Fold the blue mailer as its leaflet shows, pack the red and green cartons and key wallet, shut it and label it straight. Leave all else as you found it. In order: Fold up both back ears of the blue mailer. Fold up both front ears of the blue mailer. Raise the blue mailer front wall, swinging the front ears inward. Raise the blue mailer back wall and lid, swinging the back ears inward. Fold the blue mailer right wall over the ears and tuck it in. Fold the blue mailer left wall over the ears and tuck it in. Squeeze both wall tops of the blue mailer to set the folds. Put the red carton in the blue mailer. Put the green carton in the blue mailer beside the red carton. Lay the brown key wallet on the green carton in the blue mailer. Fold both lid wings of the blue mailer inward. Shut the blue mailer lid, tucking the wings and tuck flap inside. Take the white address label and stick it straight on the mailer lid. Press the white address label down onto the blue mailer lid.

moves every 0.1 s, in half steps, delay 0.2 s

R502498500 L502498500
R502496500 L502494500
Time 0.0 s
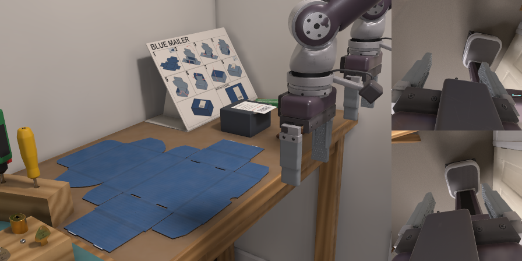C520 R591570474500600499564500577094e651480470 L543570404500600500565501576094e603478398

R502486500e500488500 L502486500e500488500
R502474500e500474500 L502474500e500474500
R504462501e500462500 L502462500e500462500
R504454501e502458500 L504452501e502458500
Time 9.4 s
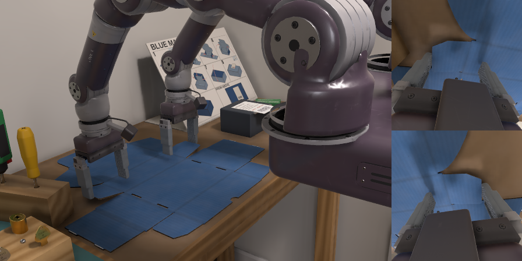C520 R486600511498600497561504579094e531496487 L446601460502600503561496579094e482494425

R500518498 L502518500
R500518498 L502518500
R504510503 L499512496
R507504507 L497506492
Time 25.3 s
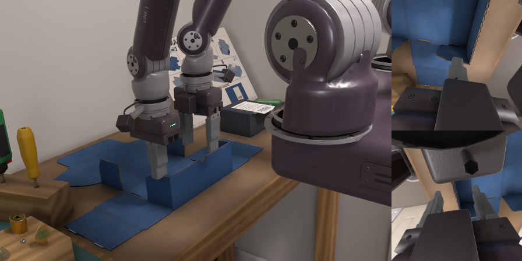C520 R502581458500600501422500562058e541468453 L478588441500600500578500437000e503472414

R500560498
R493572505498502500473
R491568509
R493556509500500502472
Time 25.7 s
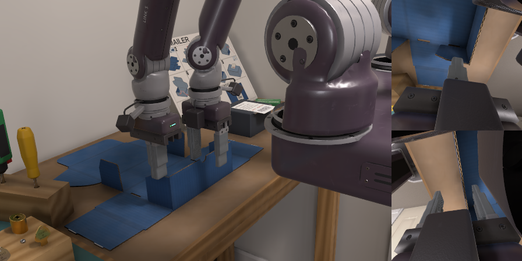C520 R504592456501600500422500563056e536476454 L478588441500600500578500437000e503472414

R495542505
R497534504
R497530504
R498530502 L500510498
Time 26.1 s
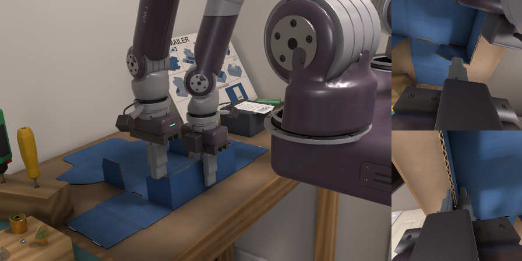C520 R502603457500600500422500563012e532485455 L478588441500600500578500437000e503472414

R500520500 L500498498
L500482500500500500540
L493470505500500500540
L489468509500500500540
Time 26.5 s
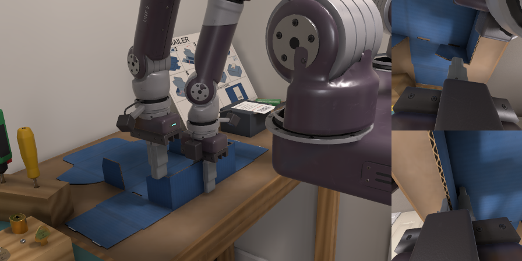C520 R502606458499600500422499563012e532486455 L479587440500600500578500437000e503470413

L470478524500500500540
L452488540500500500540
L434496554500500500525
L423500562
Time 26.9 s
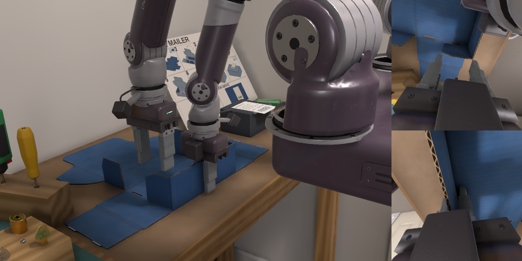C520 R502606458499600501422499563013e532486455 L474581444500600500578500437080e502470414

L418502566
L421502564
L434506554
L450514540
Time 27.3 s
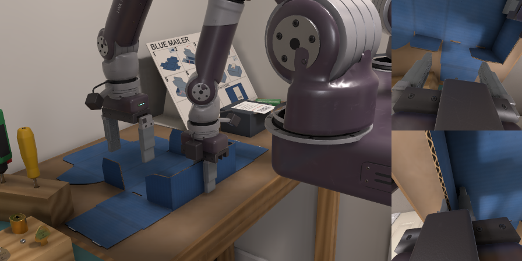C520 R502606458499600501422499563012e532486455 L458581457500600500578500437094e493480421

L466528526
L480542515
L491554509
L497560504
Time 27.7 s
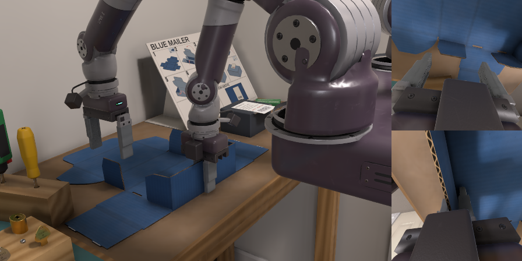C520 R502606458499600500422499563012e532486455 L449585464500600500578500437094e488490425

L500554500
L500540500
L500522500
hold
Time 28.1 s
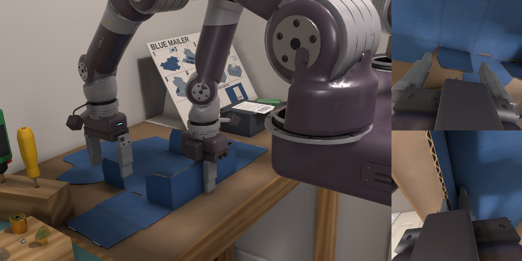C520 R502606458499600500422499563012e532486455 L448597465500600500578500437094e487498426

hold
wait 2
L498502500
hold
hold
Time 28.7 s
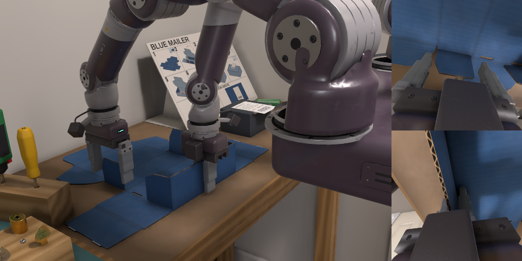C520 R502606458499600500422499563012e532486455 L448599465499600500578501437094e487499426

hold
L509500495500504498500
L517498490500508498500
L513496492500506500500
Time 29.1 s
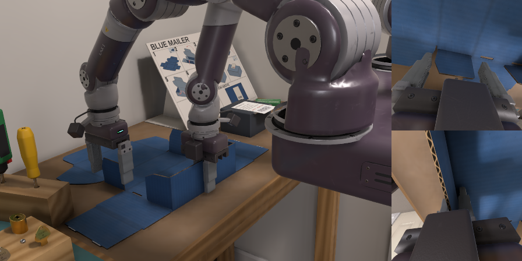C520 R502606458499600500422499563012e532486455 L449599464500600500577500436094e487498426

L509494493
L514484488
L521472481
L528472475
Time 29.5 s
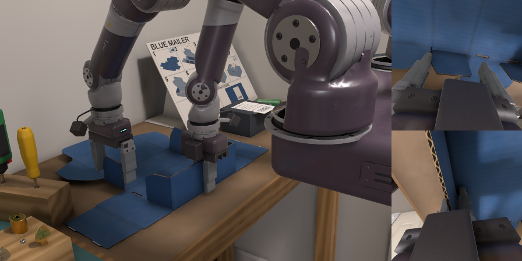C520 R502606458499600500422499563012e532486455 L451596463499600501575502434094e489494425

L532476472
L537480469
L537484465
L537490465
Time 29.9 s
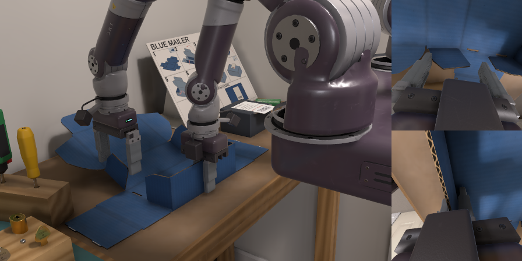C520 R502606458499600500422499563012e532486455 L456589459498600502575503434094e492484422

L539496465
L539502465
L537508465
L530512472
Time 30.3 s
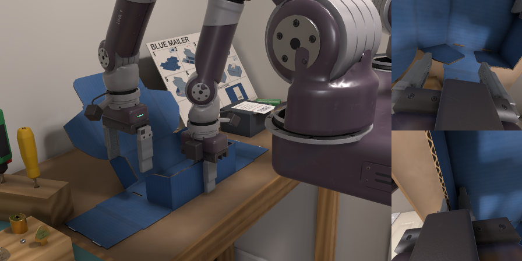C520 R502606458499600501422499563012e532486455 L463586453498600502575503434094e496477418

L521516479495500495489
L514518486
L510520489497500495490
L507518493
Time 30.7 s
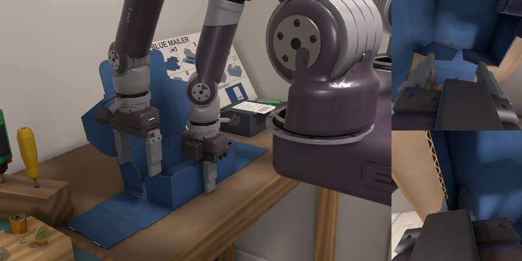C520 R502606458499600501422499563013e532486455 L468587449498600502575503434083e498475417

R500516500 L505516493497500495491
R500504500
R500490500498500498520
R500478500
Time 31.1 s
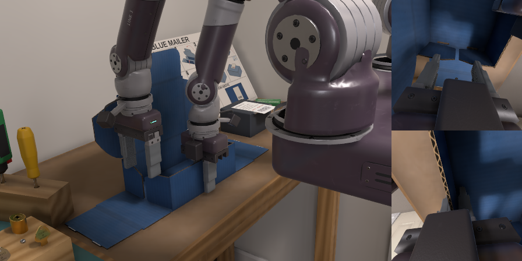C520 R502606458499600500422499563012e532486455 L469588448500600501575501434064e498476417

R500468500
R498448498
R499424496
R499414494
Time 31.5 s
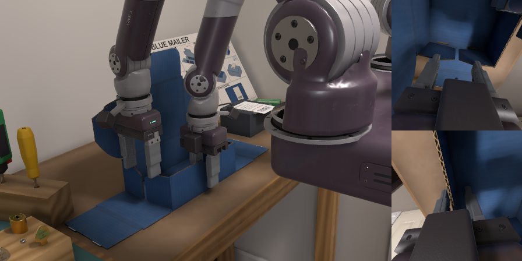C520 R502598458500600500422500563032e534480454 L469588448500600501575501434064e498476417

R500418500500504498540
R508448527500526498540
R518480559500550500540
R522494574500560500523
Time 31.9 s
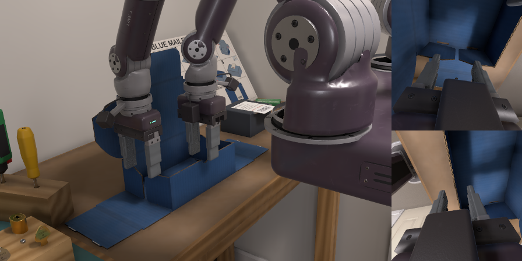C520 R503583459500600500428500569071e541468455 L469588448500600501575501434064e498476417

R524496578500564498500
R524496576500564498500
R524498574500562500500
R526498574502562500500
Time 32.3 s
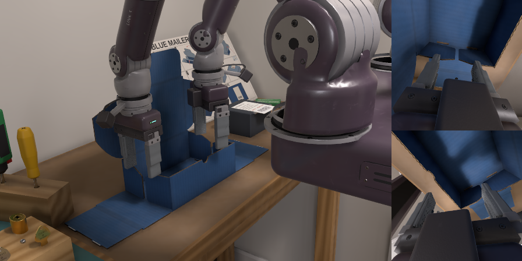C520 R507582476500600499466501594094e544467465 L469588448500600501575501434064e498476417

R528502574502562500500
R534508577498562500500
R542516578494562501500
R548524579489560505500
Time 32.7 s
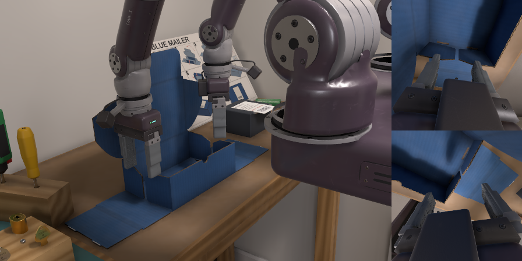C520 R514582492499600498512502599094e548468475 L469588448500600501575501434064e498476417

R552530578489558505500
R552530576489556505500
R547528569489554505500
R530518544495534503500
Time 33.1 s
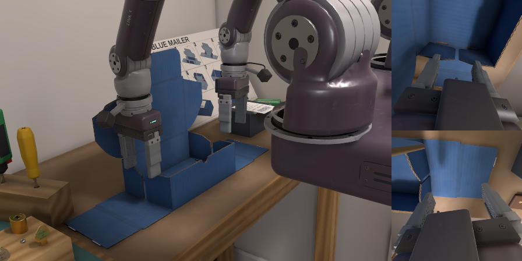C520 R524588509493599491553512584094e554473489 L469588448500600501575501434064e498476417

R510506514500512500500
hold
R498498498
hold
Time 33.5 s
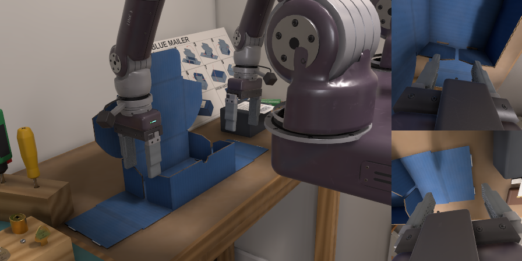C520 R528591515491599489566514574094e557475494 L469588448500600501575501434064e498476417

hold
R496520497498500502500 L497512492
R494542499495500503500 L494512487
R494552497495500505500 L494512487
R495550495495500505500
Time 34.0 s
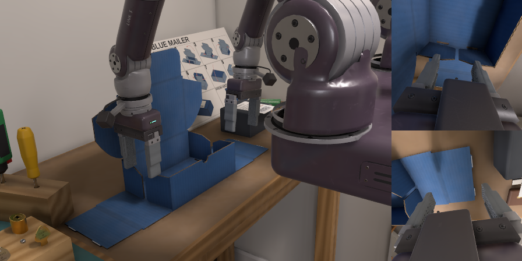C520 R528594515490599488565516574094e556479496 L468588447500600501575501434064e497476416

R493530491
R491506489
R491492489
R493490489
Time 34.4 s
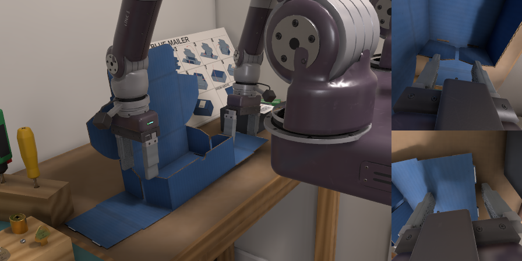C520 R526602514487598485565520574094e555485498 L467588447500600501575501434065e497475416

R493488491
R493484491 L503512496
R491468489495500503500 L504512499
R486452484491500507489 L506512501
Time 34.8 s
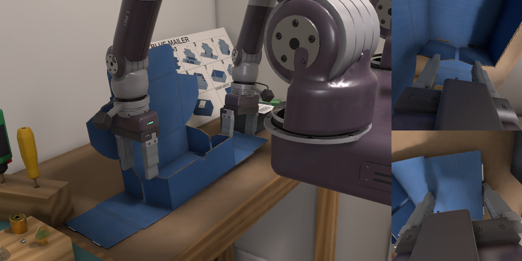C520 R525600512487598485565519574094e554483496 L467588447500600501575501434064e497475416

R479448477488500511500 L506512501
R474452470486500512476 L504512499
R468462465484500514500 L504512499
R465474459482500516462
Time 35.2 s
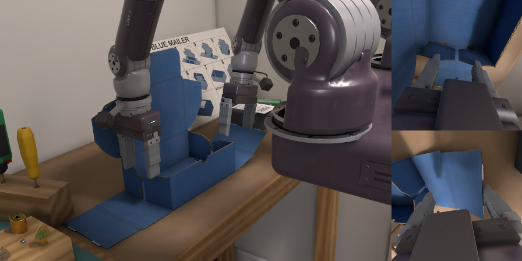C520 R522591509482596479564528572094e557476493 L468588448500600501575501434064e498476417

R464486457479500517500
R464498455479500517475
R462510454479500517500
R465520457479500517500
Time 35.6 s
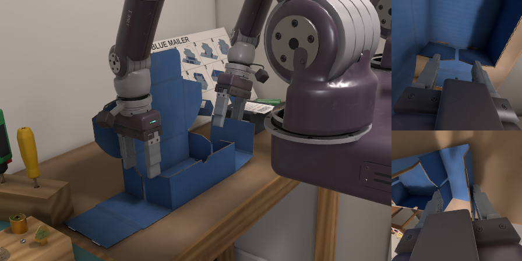C520 R514586501471590467559544568051e556477492 L468588448500600501575501434064e498476417

R471532464482500516500
R478538471486500512500
R488526482491500509500
R497510492
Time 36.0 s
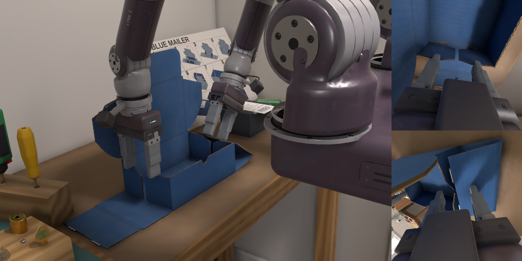C520 R507591492462581456553559561051e553486494 L468588448500600501575501434064e498475417

hold
hold
R507474509
R513452520500500498500
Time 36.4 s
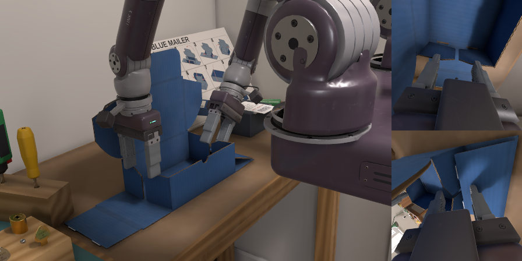C520 R506593491459579453552562559051e553488494 L468588448500600501575501434064e498475417

R521454527502500498500
R528470532502500498500
R535486539503500496500
R538496544505500497504 L501512496
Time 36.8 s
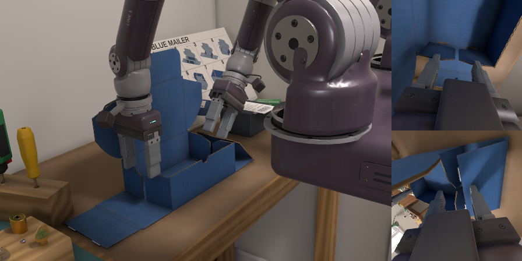C520 R510585496460579454552561560051e558481495 L468588448500600501575501434064e498476417

R529502536505500497500 L501512494
R519508523505500495506 L499512494
R509526509507500495500 L497512492
R502546500507500495507 L495512489
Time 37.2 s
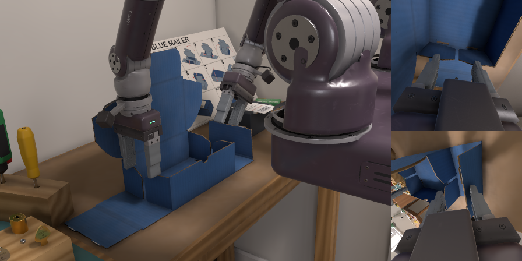C520 R517585504462581456554558561051e561481499 L468588448500600501575501434064e498476416

R495562491507500493500 L495512489
R490568486509500491500
R490544485
R492512487
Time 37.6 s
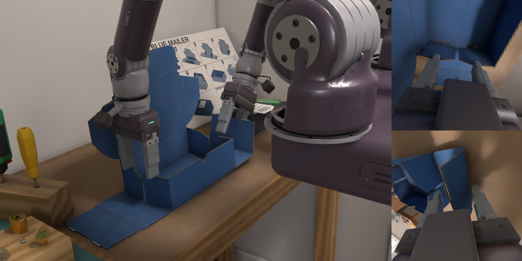C520 R517596504466585460556553564058e557489499 L468588447500600501575501434064e497475416

R490496486502500500500
R490492486
R488476486498500502500 L502512498
R488462486495500503507 L506512501
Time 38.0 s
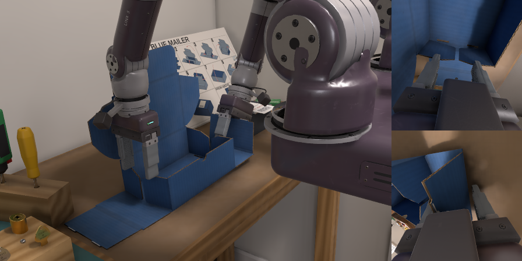C520 R514599501467586462557550565058e555489498 L467588447500600501575501434064e497476416

R481458477493500507500 L508512503
R475460472491500509514 L506512501498500500500
R474462470491500509500 L504512499
R474464470491500507509
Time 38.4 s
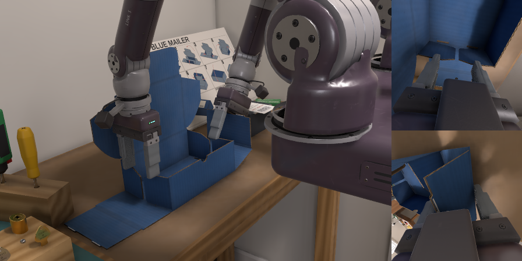C520 R512592498464584459555554564078e556484495 L468588448500600501575501434064e498476417

R474466468489500509500
R476466468489500509504
R474470468488500511500
R472476468486500510490
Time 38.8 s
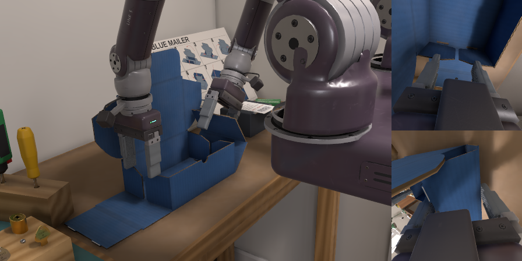C520 R506585492460579454552561560093e555481492 L468588448500600500575501434064e498476417

R479486477488500511500
R488494486491502509500
hold
R500500498498500502500
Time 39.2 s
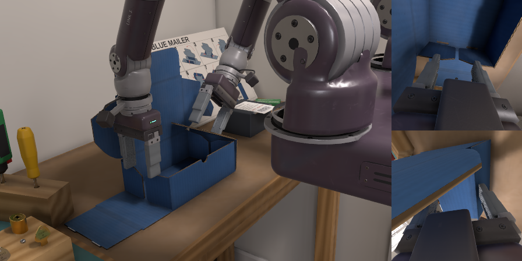C520 R501580486455572448547569555084e554481491 L468588448500600500575501434064e498476417

hold
hold
L503512496
hold
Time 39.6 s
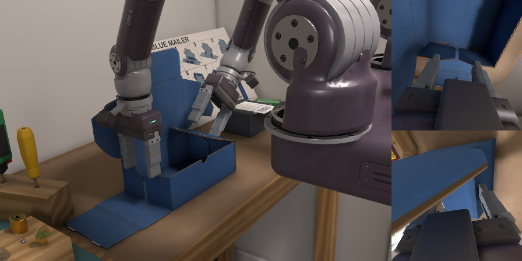C520 R501581486454571447546571553084e554482492 L468588448500600500575501434064e498476417

R499498496
hold
R501498496
hold
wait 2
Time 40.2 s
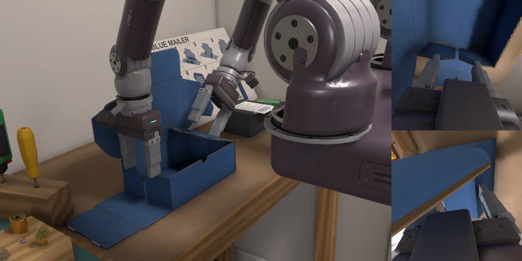C520 R501580486454571447546571553084e554482491 L469588448500600500575501434064e498476417

R498504498509500493500
R499510496518500484492
R497512494521500481500
R495512493523500481500
R495512493525500479500
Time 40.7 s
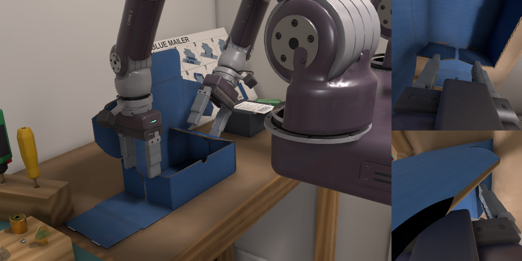C520 R501582486459578453552562559076e552479488 L469588448499600500575501434064e498476417

R495510493525500479500
R495510495523500481500
R494510497523500481500
R496512497525500481500
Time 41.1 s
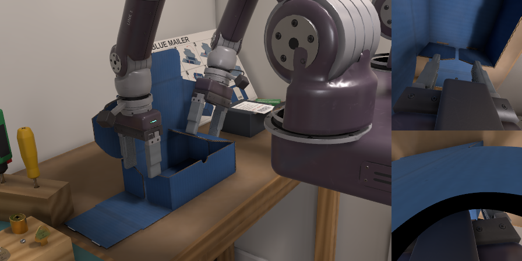C520 R501585485473591469560541569076e547475481 L469588448499600500575501434064e498476417

R498514498523500481496
R502528500518500484500
R505544505514500490490
R503554505514500490500
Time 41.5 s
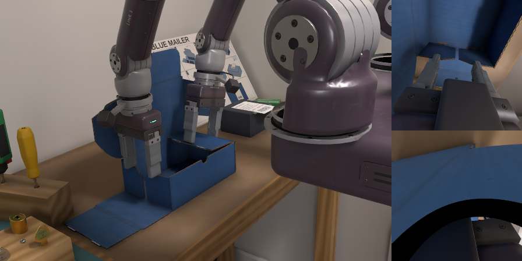C520 R500588485487598485564520574072e541475476 L469588448500600501575501434064e498476417

R504554503516500488490
R504552503516500488500
R504552501512500489493
R506536503507500495500
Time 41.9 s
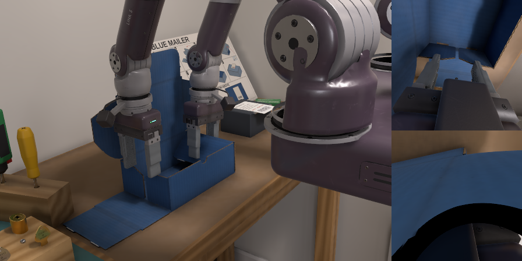C520 R501598486496600496565506575055e535483475 L468588448500600500575501434065e498476417

R507516505502500500487
R511504510
R511502512500502500490
R512500516500502498478
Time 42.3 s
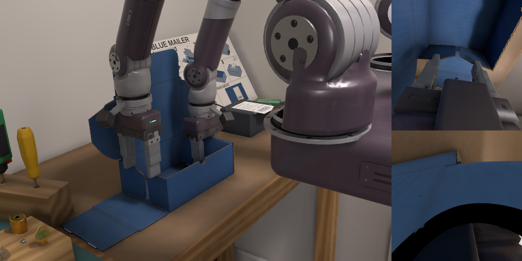C520 R502604487500600500565501576036e533487475 L468588448500600501575501434065e498476417

R514502516503502496490
R511502510509500493490
R507502507512500489490
R509500507514502486483
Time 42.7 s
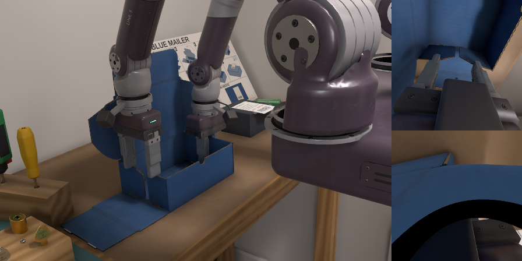C520 R504604489500600499566501576021e534486476 L469588448500600501575501434064e498476417

R509500507519502482500
R507500505521500483500
R507502505521500483500
R505506505518502484500
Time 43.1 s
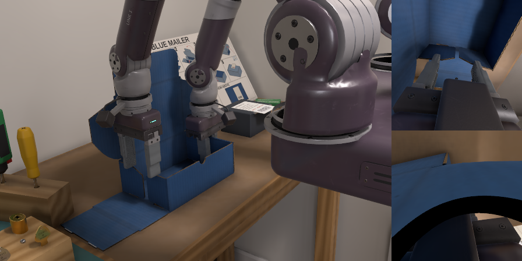C520 R505604490506600507565490575016e533487473 L468588448500600501575501434064e498476417

R505508505518502484500
R505508505
R505508505514502486515
R506504503509502491500
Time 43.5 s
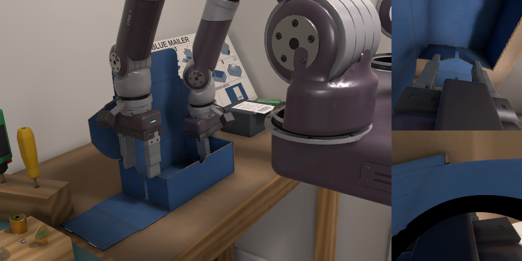C520 R505604491508599510565487575019e532487473 L468588448499600501575501434064e498476417

R502498498502502498500
R501498496491500507500
R499498496484500512489
R496496497486500514500
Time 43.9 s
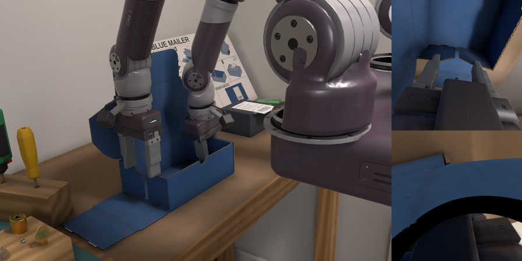C520 R506604491509599510565487575033e532487473 L468588448500600501575501434064e498476417

R496498497490500511475
R498498500
hold
R502498500500502500500
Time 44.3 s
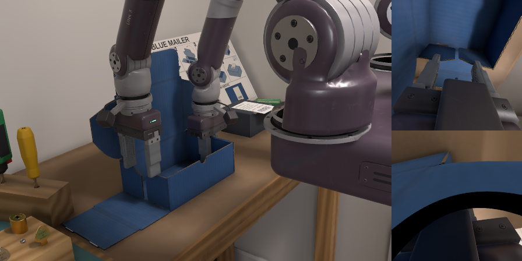C520 R505604490500600500565500576013e534486477 L468588448500600501575501434064e498476417

hold
L503502494
R502498502 L503490494
R511498512 L503482496
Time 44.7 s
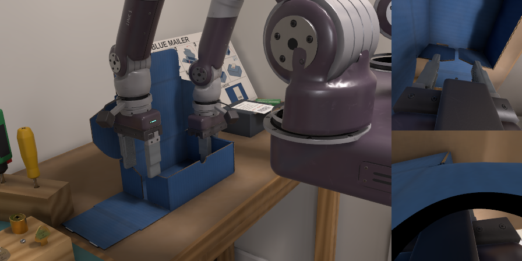C520 R505604490500600500565500576013e534486477 L468588448500600501575501434064e498475417

R521498521 L504476501500496500530
R527498524 L510482503500474500500
R525498526 L514490504500450500500
R523498525 L515494506500438500500
